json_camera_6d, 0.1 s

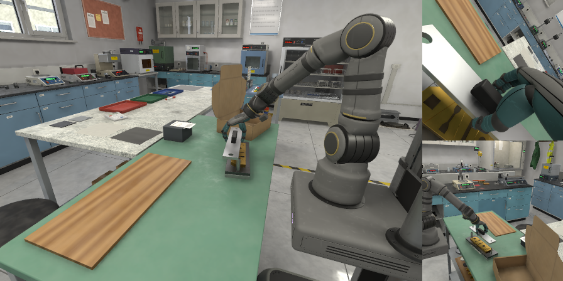R 91 -5 838, -3 89 46, -98 -10 14, 48, tips 13 8 105, 17 69 105, 3 69 106. Base. Camera 1224, 2 -92 -39
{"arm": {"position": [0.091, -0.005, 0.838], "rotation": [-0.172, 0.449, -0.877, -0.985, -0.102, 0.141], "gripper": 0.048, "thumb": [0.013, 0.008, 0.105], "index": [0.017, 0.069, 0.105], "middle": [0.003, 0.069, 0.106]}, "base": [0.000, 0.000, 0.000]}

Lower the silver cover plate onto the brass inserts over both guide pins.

{"arm": {"position": [0.115, -0.006, 0.860], "rotation": [-0.166, 0.453, -0.876, -0.986, -0.096, 0.138], "gripper": 0.033, "thumb": [0.014, 0.031, 0.101], "index": [0.018, 0.054, 0.103], "middle": [0.003, 0.061, 0.104]}, "base": [0.000, 0.000, 0.000]}
